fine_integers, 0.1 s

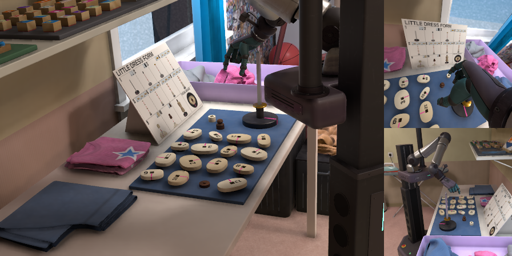R 530 71 249, -7 40 -91, 99 17 0, 52, tips 14 1 125, 15 92 125, 6 44 74, -10 40 66, -21 39 59. Base. Camera -1131 863 783, 87 -33 -37, -38 -92 -7
52994,7142,24862,-18001,-21404,-3745,5209,1449,93,12463,1503,9220,12545,636,4385,7421,-1002,3985,6626,-2115,3919,5934,0,0,0

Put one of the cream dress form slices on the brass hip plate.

50636,8234,22353,-15381,-23106,-3303,5250,1465,47,12452,1507,9237,12544,637,4400,7351,-1007,3989,6640,-2162,3912,5935,-1,-3,0
